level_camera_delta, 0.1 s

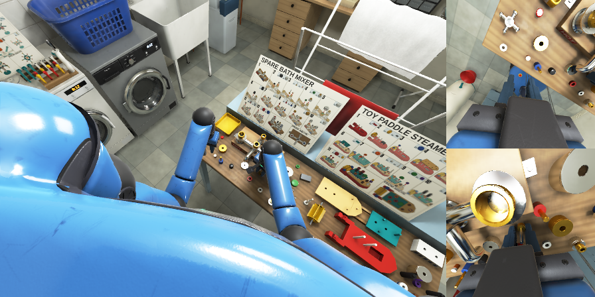R 183 840 325, 0 100 -1, 68 0 -73, 21. L -67 737 396, 0 100 0, 96 0 -28, 28. Base. Camera 868, 0 88 47, 100 0 0

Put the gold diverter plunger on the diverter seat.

R500500499500500500479 B500500500
